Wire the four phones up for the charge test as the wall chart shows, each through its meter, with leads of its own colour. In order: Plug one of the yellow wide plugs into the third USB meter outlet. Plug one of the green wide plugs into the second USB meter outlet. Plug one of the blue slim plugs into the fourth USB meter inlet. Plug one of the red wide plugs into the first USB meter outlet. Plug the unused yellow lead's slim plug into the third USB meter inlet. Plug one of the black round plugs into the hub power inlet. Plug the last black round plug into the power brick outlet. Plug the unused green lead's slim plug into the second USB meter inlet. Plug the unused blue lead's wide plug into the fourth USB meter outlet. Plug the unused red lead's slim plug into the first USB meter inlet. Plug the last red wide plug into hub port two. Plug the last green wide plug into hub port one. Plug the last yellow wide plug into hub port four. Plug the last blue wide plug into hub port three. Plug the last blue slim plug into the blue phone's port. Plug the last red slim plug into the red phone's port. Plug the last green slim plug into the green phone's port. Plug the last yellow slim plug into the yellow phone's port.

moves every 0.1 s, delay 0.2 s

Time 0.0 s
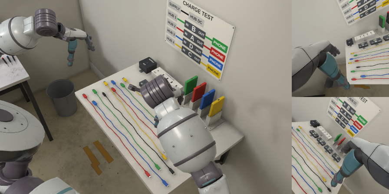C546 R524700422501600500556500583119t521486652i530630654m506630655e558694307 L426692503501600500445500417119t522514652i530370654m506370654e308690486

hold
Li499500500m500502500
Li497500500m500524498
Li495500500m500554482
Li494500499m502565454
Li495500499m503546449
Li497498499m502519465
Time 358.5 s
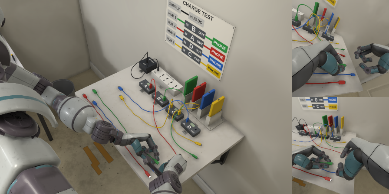C546 R523749389471587540580500559010t524537633i526580635m509554592e503642255 L511759405558547433426495433000t525456653i524429655m509446581e367732489

L492469527510501508500e516468543
L490457537513502510500e522454555
L487458538514503512500e522451552
R500500500 L487455538515503512500e522449549
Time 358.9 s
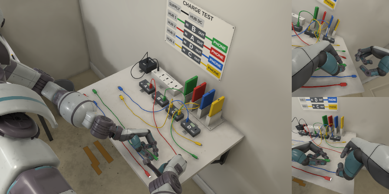C546 R523749388471587540581499559010t524537633i526580635m509554592e503642255 L509753409555553436426496433000t525456653i524429655m509446581e369727497

L487455538516503513500e522447544
L490458540516504513500e521446539
L494462544516504513500e520446535
L501473549516503513500e518449530
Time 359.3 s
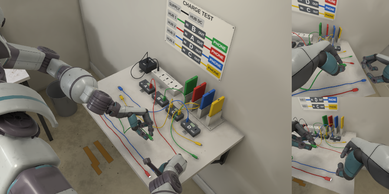C546 R523749389471587540581500559010t524537633i526580635m509554592e503642255 L503734427542575449424498435000t526456653i524429655m509446581e379702520

L508483554516503514500e517453524
L514490556516503513500e516457519
R499500501500500499500 L516495556516503513500e515462515
R496495510500499496500 L516498556516503512500e515467511
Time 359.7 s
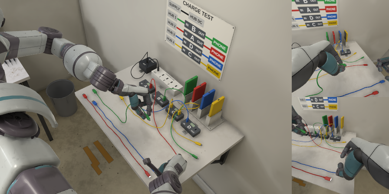C546 R523749389471587540581500559010t524537633i526580635m509554592e503642255 L503725448526590466422498437000t526456653i524429655m509446581e385683530

R492488521500499491500 L516498556516502512500e515469508
R488483533501498487500 L516499555515502512500e516472506
R486480540501498483500 L517498555515502511500e517474504
R487483544501498482500 L517500556515502511500e517477503
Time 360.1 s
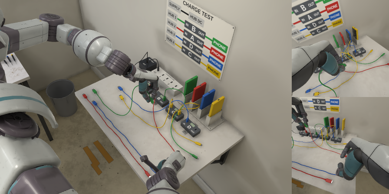C546 R522747392476588540580495560010t524537633i526580635m509554593e504644256 L508724469511598483420498440000t526456653i524429655m509446581e389674533

R490486545502498482500 L517500555516502511500e518479501
R496493545502498482500 L516504552516503512500e521482498
R501499545501498482500e520535538 L514512545516503512500e523487494
R506505547501498482500e519536542 L511528532517502512500e526498489
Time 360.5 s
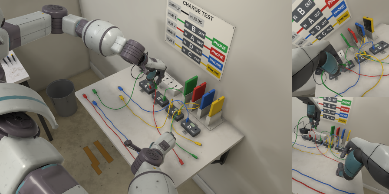C546 R518740409496591541574475562010t524537633i526580635m509554593e510654265 L514724493494600504419498442000t526456653i524429655m509446581e396664535

R509507548502498482500e516537544 L508542517516502511500e529508484
R510510547501498482500 L504552505514503510500e528516482
R510510544501498482500 L502551499512502508500e524519482
R508508538501498485500 L501540497508501504500e515517486
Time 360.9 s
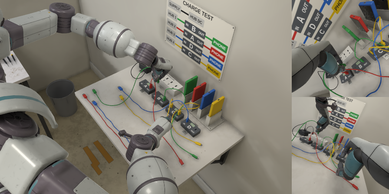C546 R521741429517589543564457564010t524537633i526580635m509554593e517668281 L518734508478594525417496444000t526456653i524429655m509446581e406662531

R505507528501499489500 L500528498
R503503515501500493500 L499513499
R501502505
hold
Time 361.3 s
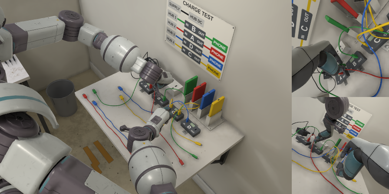C546 R525744445535583544551444565010t524537633i526580635m509554593e520681297 L519751509471589536417495445000t526456653i524429655m509446581e413669525

hold
hold
R500500500
hold
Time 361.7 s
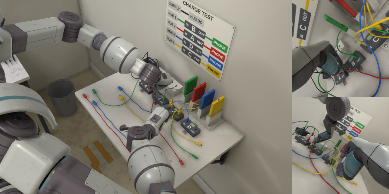C546 R525744446537582544551442564010t524537633i526580635m509554593e520681298 L518751508471589536417496445000t526456653i524429655m509446581e413669525

hold
L501502501498500500500
L502504502496499500500
L502505502
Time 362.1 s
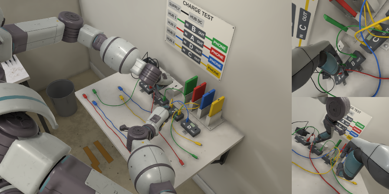C546 R525744446537582544551442564010t524537633i526580635m509554593e520681298 L518752508471589536417495445000t526456653i524429655m509446581e413669525

L501504501
L500503500
L499502499
L498502499
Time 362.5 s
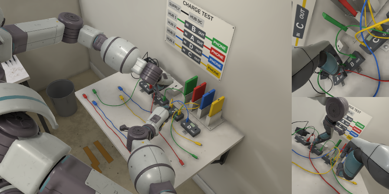C546 R525744446537582544551443564010t524537633i526580635m509554593e520681297 L519753509471590533417494444000t526456653i524429655m509446581e412670525

L497502498
L497502499
L497502499500501501500
L498501499500503501500
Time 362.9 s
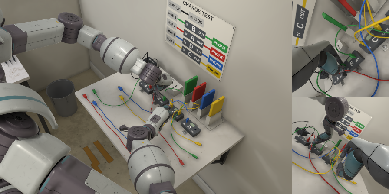C546 R525744446537582544551443564010t524537633i526580635m509554593e520681297 L518753508471590533417494444000t526456653i524429655m509446581e412670525

L499501499500505500500
L500502500500504500500
L502502501
L503503502499495500500
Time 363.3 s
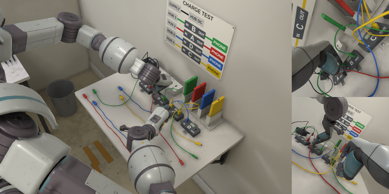C546 R525744446536582544551443564010t524537633i526580635m509554593e520681298 L518753508473590535415494448000t526456653i524429655m509446581e411670525

L503503502500490500500
L501504500500494500500e507501496
L499504499500501501500
L498503499500504500500
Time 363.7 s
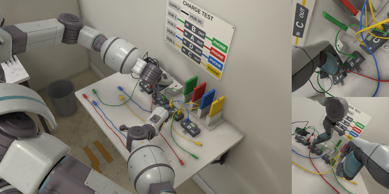C546 R525744446537582544551443564010t524537633i526580635m509554593e520681298 L519754509470590532419494442000t525456653i524429655m509446581e412671524

hold
hold
hold
hold
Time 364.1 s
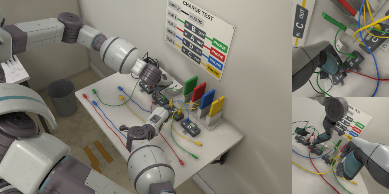C546 R525744446537582544551443564010t524537633i526580635m509554593e520681298 L518754508471590533417494444000t525456653i524429655m509446581e412670525

hold
hold
hold
hold
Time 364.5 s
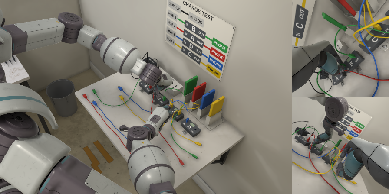C546 R525744446537582544551443564010t524537633i526580635m509554593e520681297 L518754508471590533417494444000t525456653i524429655m509446581e412670525

L500504500500499501500
L500504500500497501500
L499504500500496500500
L499505500500500500500
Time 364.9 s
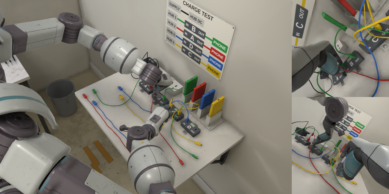C546 R525744446537582544551442564010t524537633i526580635m509554593e520681297 L519754508470590533418494443000t525456653i524429655m509446581e413670524

L499505499500504500500
L498506499500502501500
L498507500500499501500
L499507500499498500500
